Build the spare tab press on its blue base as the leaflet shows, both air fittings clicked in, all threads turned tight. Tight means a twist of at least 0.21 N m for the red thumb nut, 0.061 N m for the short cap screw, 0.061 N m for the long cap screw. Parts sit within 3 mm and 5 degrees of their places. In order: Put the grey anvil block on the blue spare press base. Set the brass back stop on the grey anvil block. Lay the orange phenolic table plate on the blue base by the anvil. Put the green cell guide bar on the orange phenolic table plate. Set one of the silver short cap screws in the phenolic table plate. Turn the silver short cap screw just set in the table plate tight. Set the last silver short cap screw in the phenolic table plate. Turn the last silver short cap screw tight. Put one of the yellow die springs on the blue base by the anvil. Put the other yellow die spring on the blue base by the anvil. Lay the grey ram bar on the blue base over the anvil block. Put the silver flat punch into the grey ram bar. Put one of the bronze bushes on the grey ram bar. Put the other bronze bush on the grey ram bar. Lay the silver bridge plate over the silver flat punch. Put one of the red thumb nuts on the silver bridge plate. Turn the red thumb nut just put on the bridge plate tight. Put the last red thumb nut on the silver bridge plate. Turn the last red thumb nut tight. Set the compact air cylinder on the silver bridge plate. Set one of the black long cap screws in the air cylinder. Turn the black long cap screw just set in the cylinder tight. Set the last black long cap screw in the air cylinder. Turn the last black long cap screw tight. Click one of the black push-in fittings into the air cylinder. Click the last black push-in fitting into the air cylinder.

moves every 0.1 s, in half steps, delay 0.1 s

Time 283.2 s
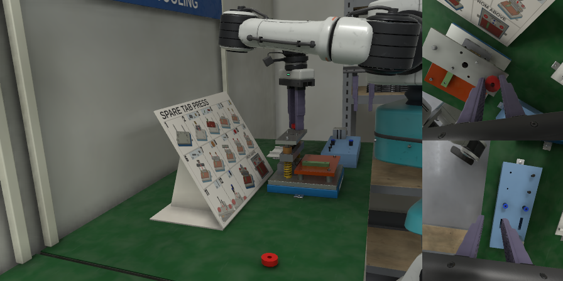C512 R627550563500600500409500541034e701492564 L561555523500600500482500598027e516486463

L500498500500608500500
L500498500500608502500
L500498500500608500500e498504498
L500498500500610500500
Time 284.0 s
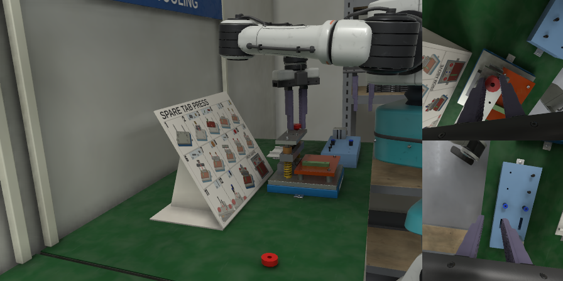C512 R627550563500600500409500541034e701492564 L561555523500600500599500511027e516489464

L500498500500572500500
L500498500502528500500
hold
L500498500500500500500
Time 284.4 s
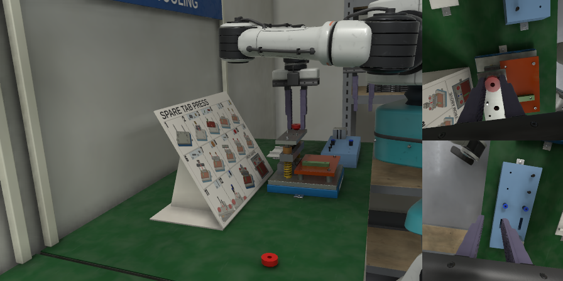C512 R627550563500600500409500541034e701492564 L561555523500600500591500459027e516491464

hold
L500498500500500500510
hold
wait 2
L500498498500496500500
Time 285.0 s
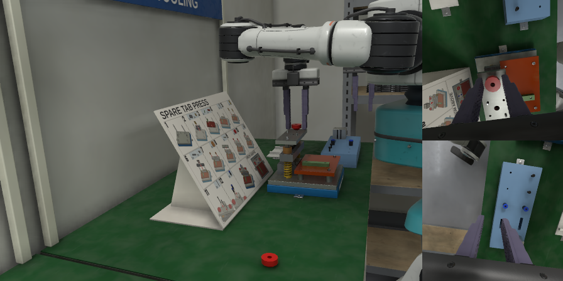C512 R627550563500600500409500541034e701492564 L561554523500600500591500459037e516491464

L500500498500462500500e500490498
L500500500500420500500
L500500500500398500500
L500500500500394500500e500490498
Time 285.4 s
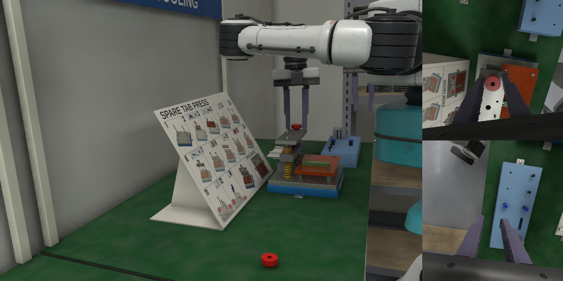C512 R627550563500600500409500541034e701492564 L561554523500600500600500498037e516489463

L500500500500392500500
L500500500500392500500
L500500500500392500500e500492498
L500500500500392500500
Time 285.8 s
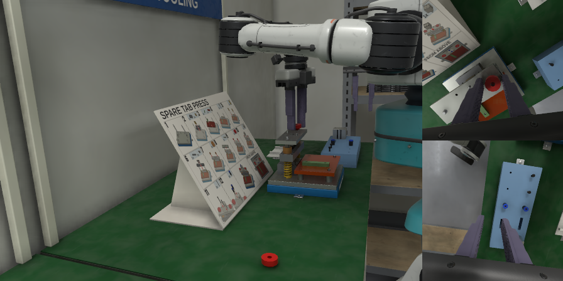C512 R627550563500600500409500541034e701492564 L561554523500600500570500572037e516488463

L500500500500392500500
L500500500500392500500e502488500
L500500500500392498500
L500498500498392498500e504486502
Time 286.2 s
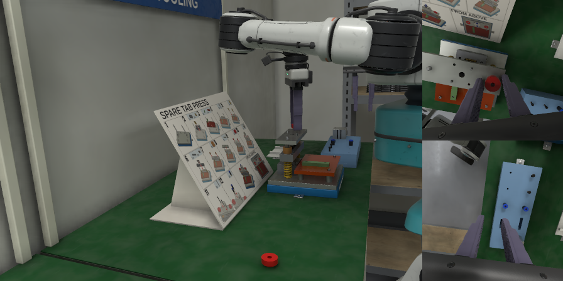C512 R627550563500600500409500541034e701492564 L561554523500600500495500600037e516486463

L500500500498392500500
L500500500500392500500
L500500500500392500500e502486498
L500498500500392500500
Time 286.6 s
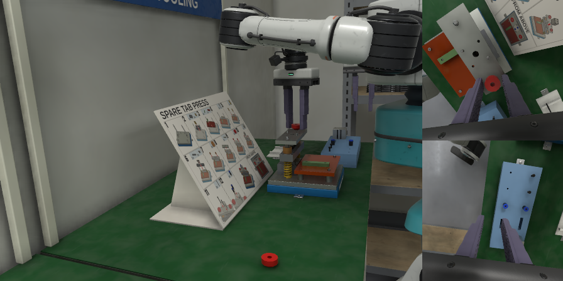C512 R627550563500600500409500541034e701492564 L561554523500600500424500565037e516484463

L502500500500392500500
L500500500500392500500
L500500500500392500500e504484500
L500500500500392498500
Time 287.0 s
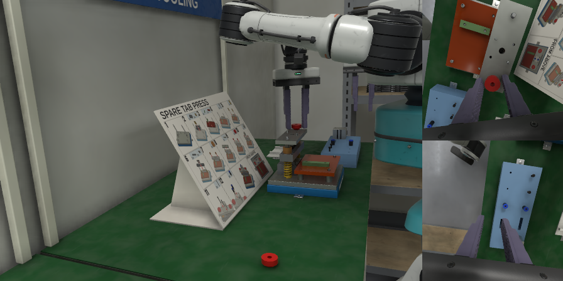C512 R627550563500600500409500541034e701492564 L561554523500600500401500488037e517481463

L500500500500392498500e504482498
L500498500500392500500
L500498500500392500500
L500500500500392500500e503482496
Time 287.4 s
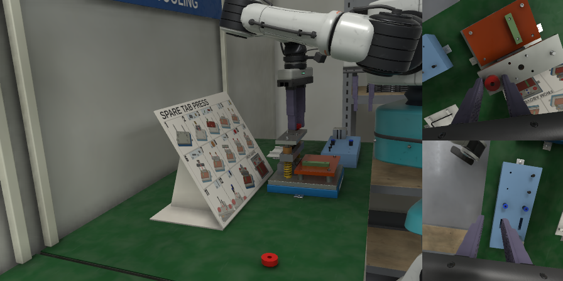C512 R627550563500600500409500541034e701492564 L561554523500600500441500419037e518477463

L500502500500392498500
L502500500500392498500
L500500500500392500500e508478499
L500498500500394500500
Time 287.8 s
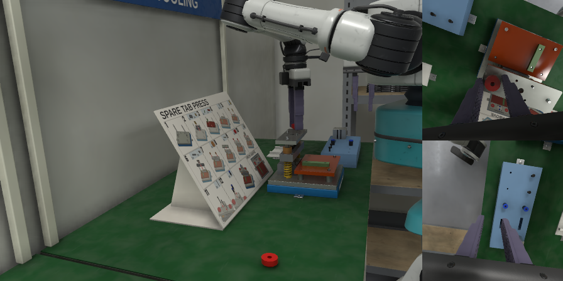C512 R627550563500600500409500541034e701492564 L561554523501600500519500402037e519474462

L500498500500428500500
L500500500500472500500
hold
hold
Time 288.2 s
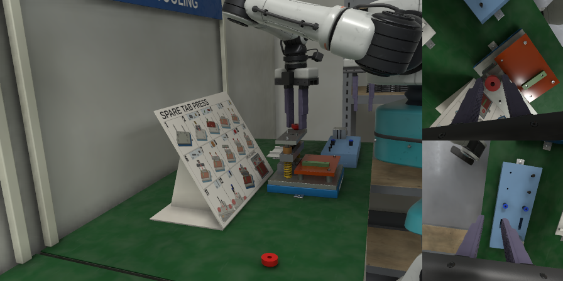C512 R627550563500600500409500541034e701492564 L561554523500600500558500418037e520471462

L500500498500502500463
hold
L500500500500500500500
hold
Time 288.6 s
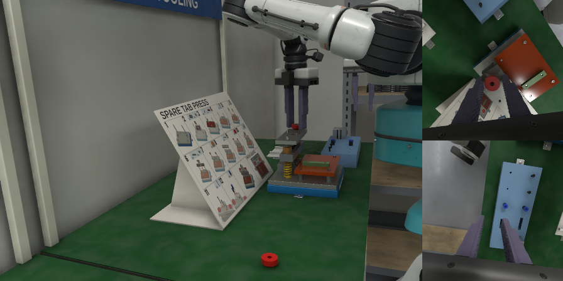C512 R627550563500600500409500541034e701492564 L561554523500600500557500418030e520471462

hold
hold
L500500500500516500500
L500500500500558500500
L500500500500594500500e494514501
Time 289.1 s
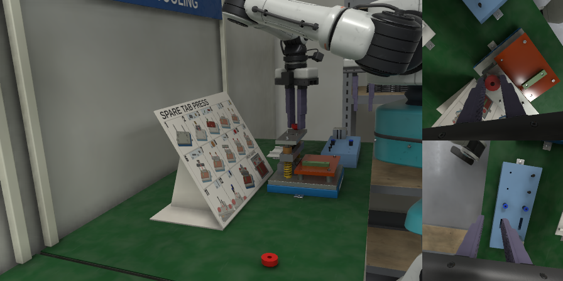C512 R627550563500600500409500541034e701492564 L561554523500600500553500415028e520471462

L500500500500606500500
L500500500500608500500
L500500500500608500500e494518501
L500502500500608500500
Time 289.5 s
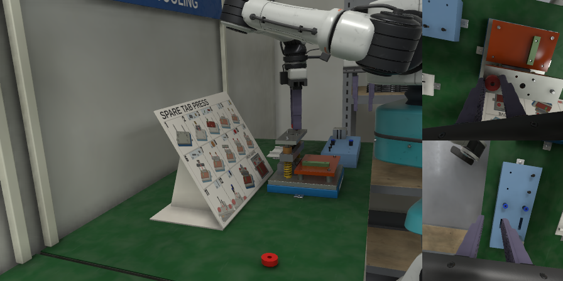C512 R627550563500600500409500541034e702491564 L561554523500600500481500402028e518475462

L500502500500608502500
L500502500500608500500e496512500
L500502498500610500500
L500502498500610500500
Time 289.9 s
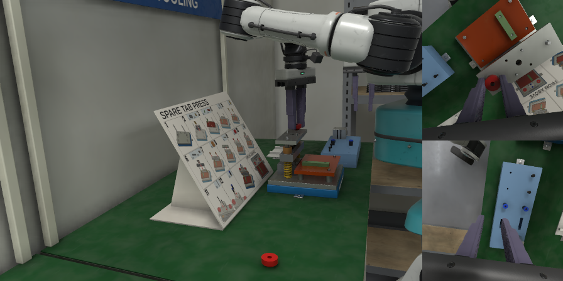C512 R627550563500600500409500541034e702492564 L561554523500600500415500447028e517479463

L500502498500608500500
L500502498500608500500e498510500
L500502498500608500500
L498502498500608502500
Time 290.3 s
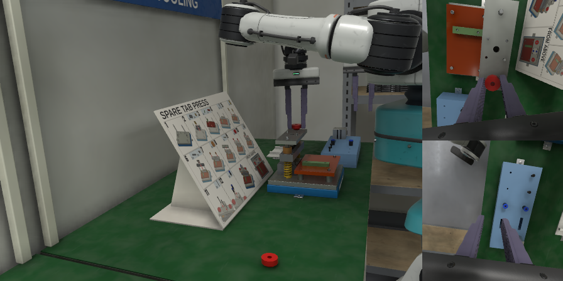C512 R627550563500600500409500541034e702492564 L561554523500600500404500526028e517482463

L498502498500608500500e498508500
L498502498500608500500
L498502498500608502500
L498502500500608502500
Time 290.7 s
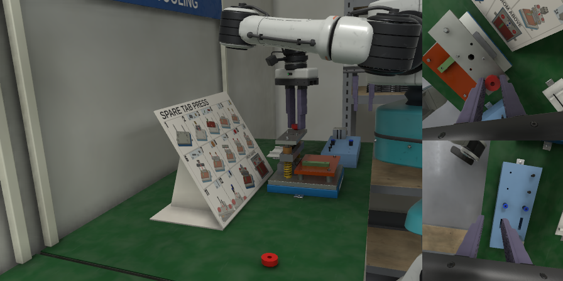C512 R627550563500600500409500541034e701492564 L561554523500600500453500588028e516484463

L498502500500608500500e498510500
L498502500500608500500
L498502500502608500500
L498502500502608500500e498506498
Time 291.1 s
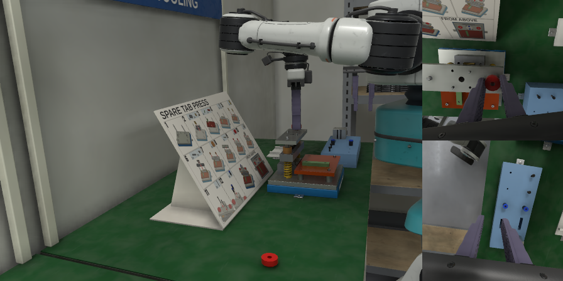C512 R627550562500600500409500541034e701492564 L561554523500600500533500594028e516487463

L498502500500608500500
L498502500500608500500
L498504500502608500500e498504498
L498504500502608500500
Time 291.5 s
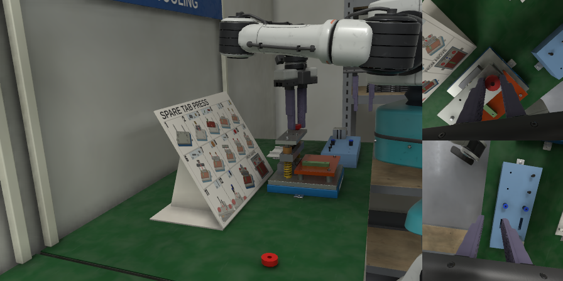C512 R627550562500600500409500541034e701492564 L561554523500600500591500541028e516489464

L498504500500608500500
L498504500500592500500
L500504500500550500500
hold
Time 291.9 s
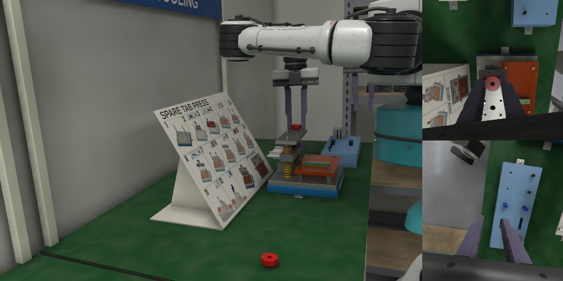C512 R627550563500600500409500541034e701492564 L561554523500600500594500465028e515490463

hold
L500500500500500500500
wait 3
L500500500500500500510
L500500500500500500509
hold
hold
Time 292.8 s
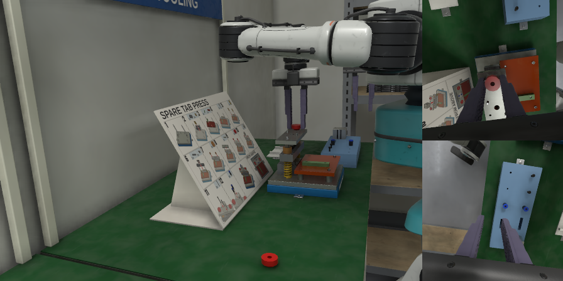C512 R627550563500600500409500541034e701492564 L561554523500600500591500459028e515490463

hold
hold
hold
L500502500500470500500
L500502500500426500500
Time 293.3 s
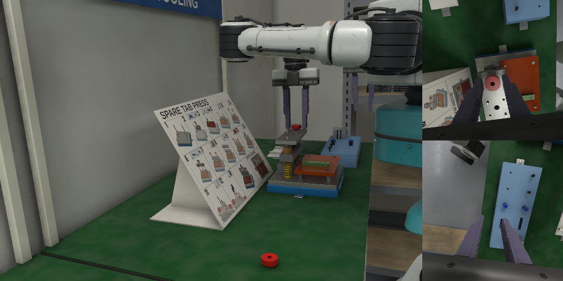C512 R627550563500600500409500541034e701492564 L561554523500600500591500459037e515490463

L500502500500400500500
L500502500500392500500e500490498
L500502500500392500500
L500500500498392500500
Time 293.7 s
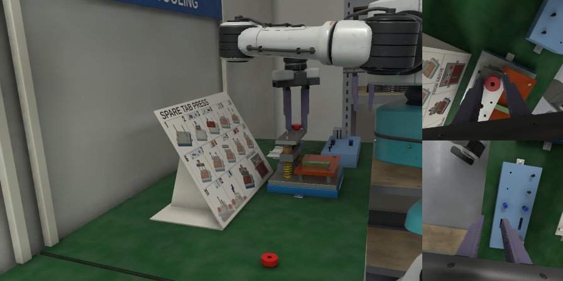C512 R627550563500600500409500541034e701492564 L561555523500600500597500525037e515490463

L500500500498392500500e502494502
L500500500500392500500
L500500500500392500500e500490498
L498500500500392500500
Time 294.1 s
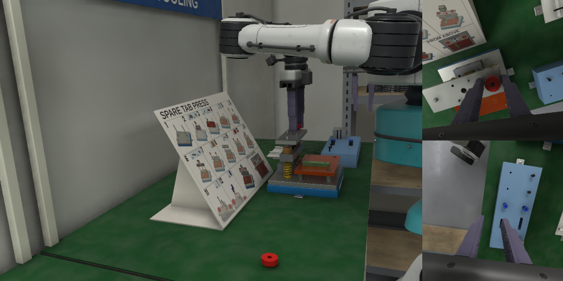C512 R627550563500600500409500541034e701492564 L561555523500600500548500588037e516488463

L500500500500392500500e502488500
L500500500500392500500
L500500500500392500500
L500500500500392498500e502488500
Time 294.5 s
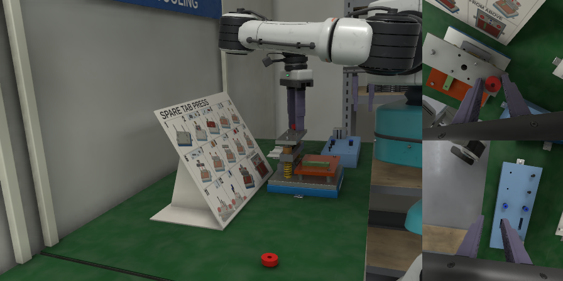C512 R627550563500600500409500541034e701492564 L561555523500600500469500595037e516486463

L500500500500392498500
L500500500498392500500
L500500500498392500500e504488502
L500500500500392500500
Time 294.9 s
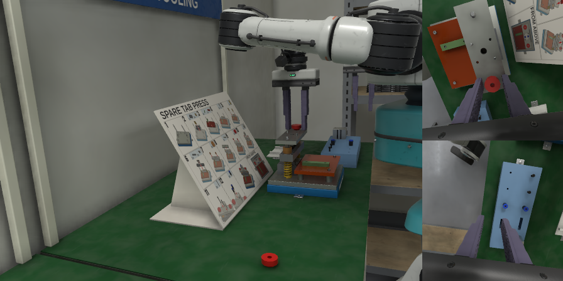C512 R627550563500600500409500541034e701492564 L561555523500600500409500542037e516484463

L500500500500392500500
L500500500500392500500e502486498
L500500500500392500500
L502500500500392500500e502484496
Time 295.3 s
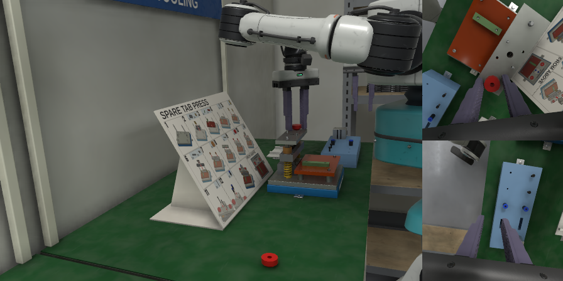C512 R627550563500600500409500541034e701492564 L561555523500600500407500462037e517481463

L502500500500392498500
L500500500500392498500e504482498
L498500500500392500500
L500500500500392500500
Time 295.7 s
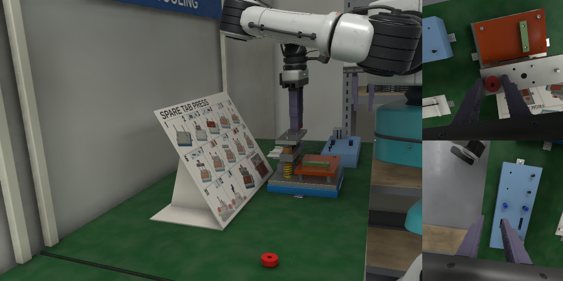C512 R627550563500600500409500541034e701492564 L561555523500600500464500407037e518478463

L502500500500392500500
L500500500500392500500e508480499
L500500500500420500500
L500500500500464500500
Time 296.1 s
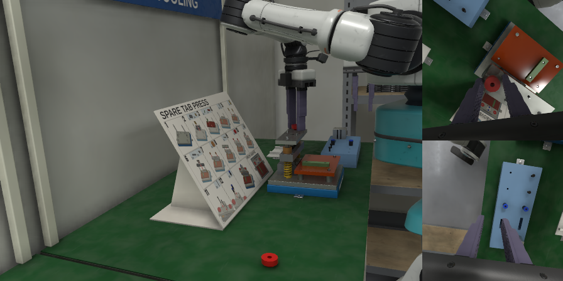C512 R627550563500600500409500541034e701492564 L561555523500600500544500410037e519474463

hold
hold
L500500500500500500463
hold
hold
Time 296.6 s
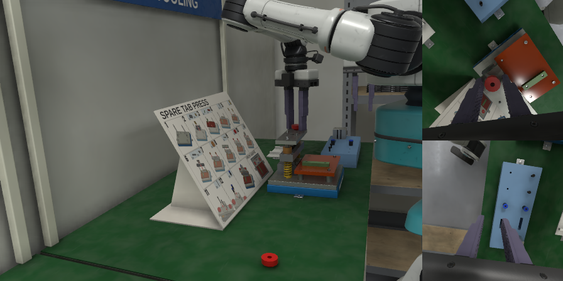C512 R627550563500600500409500541034e701492564 L561555523500600500558500419037e519473463

hold
hold
hold
L500500500500502500500
L500500500500530500500
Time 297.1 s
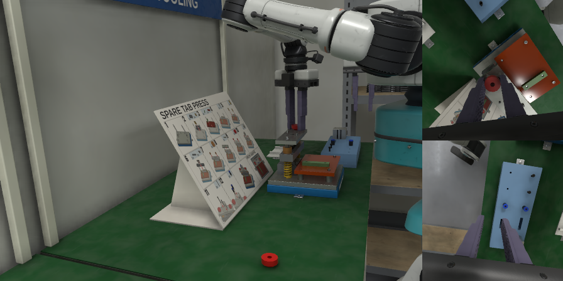C512 R627550563500600500409500541034e701492564 L561555523500600500558500419029e519473463

L500500500500572500500
L500500500500600500500e494514501
L500500500500608500500
L500500500500608500500
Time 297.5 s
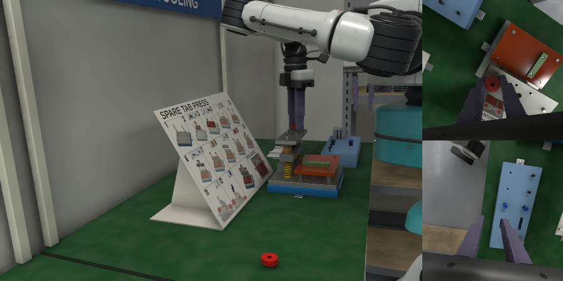C512 R627550563500600500409500541034e701492564 L561555523500600500515500401029e518476463

L500500500500608500500e496514500
L500500500500608500500
L500500500500608500500
L500500498500610500500e498512502
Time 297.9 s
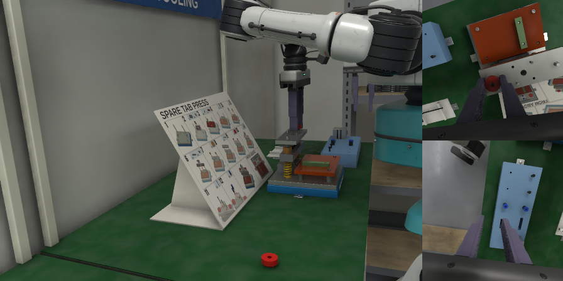C512 R627550563500600500409500541034e701492564 L561555523500600500438500421029e517479463

L500498498500610500500
L500498498500608500500
L500498498500608500500
L500498498500608500500e500506502
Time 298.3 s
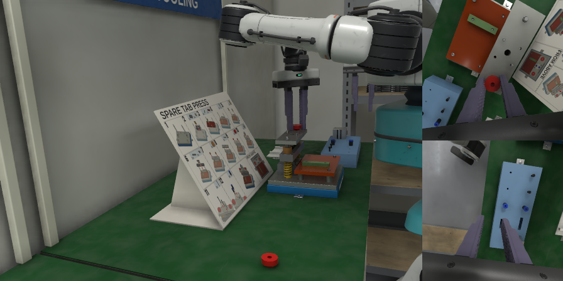C512 R627550563500600500409500541034e702492564 L561555524500600500400500492029e517483463

L500498498500608500500
L498498498500608502500
L498498498500608502500
L498498498500608502500e500504502
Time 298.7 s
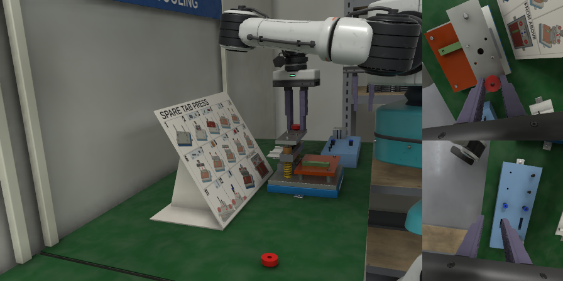C512 R627550563500600500409500541034e701492564 L561555523500600500426500567029e516485463

L498498498500608502500
L498498498500610502500
L498498500500610502500e498506498
L498498500500608500500
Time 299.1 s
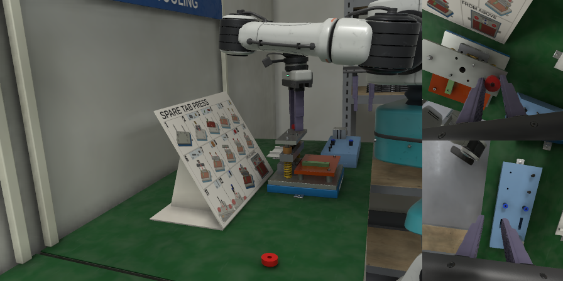C512 R627550563500600500409500541034e701492564 L561555523500600500499500600029e516487464

L498498500500608500500
L498498500502608500500e498504498
L498498500502608500500
L498498500502608500500
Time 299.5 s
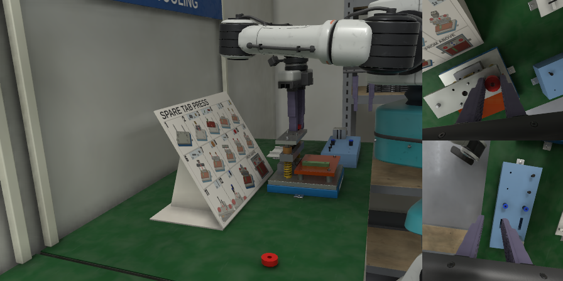C512 R627550563500600500409500541034e701492564 L561555523500600500573500569029e516489464

L498498500502608500500e498506498
L498498500500608500500
L498498500500608500500
L500498500502580500500e500500500
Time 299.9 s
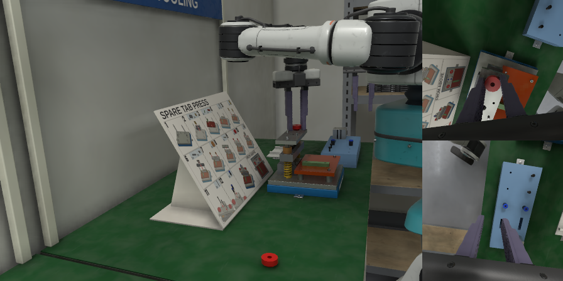C512 R627550563500600500409500541034e702491564 L561555523500600500600500494029e516491464

L500498500500536500500
hold
hold
L500498500500500500500
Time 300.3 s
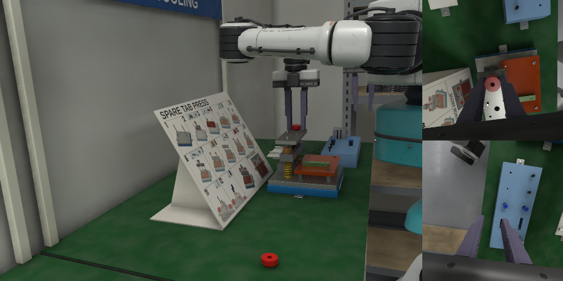C512 R627550563500600500409500541034e701492564 L561555523500600500591500459029e515491464

L500498500500500500510
L500498500500500500508
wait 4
L500500500
L500500500500472500500
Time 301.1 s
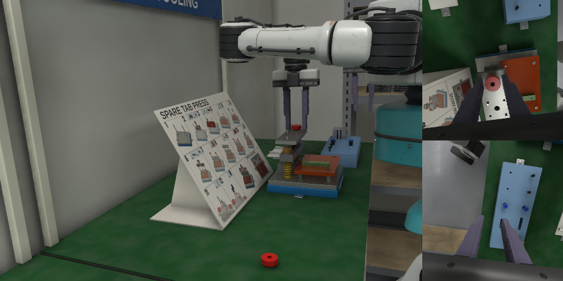C512 R627550563500600500409500541034e701492564 L561555523500600500591500459037e515491464

L500500500500428500500
L500500500500402500500e500490498
L500500500500394500500
L500500500500392500500
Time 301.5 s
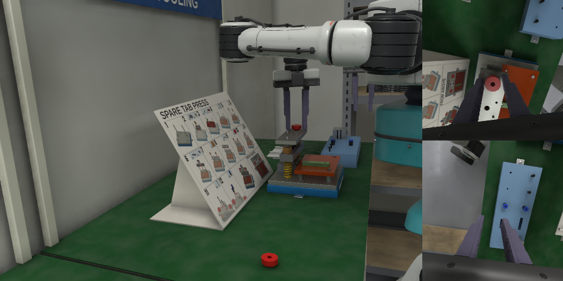C512 R627550563500600500409500541034e701492564 L561555523500600500600500502037e516490463

L500500500500392500500
L500500500500394500500e500490498
L500500500500394500500
L500500500500392500500
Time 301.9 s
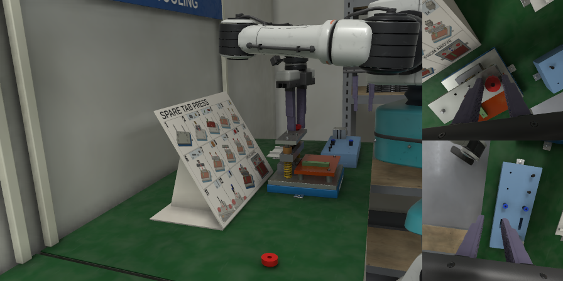C512 R627550563500600500409500541034e701492564 L561555523500600500567500574037e516489464

L500500500500392500500e502490500
L500498500500392500500
L500498500500394500500
L500500500500394500500e500490498
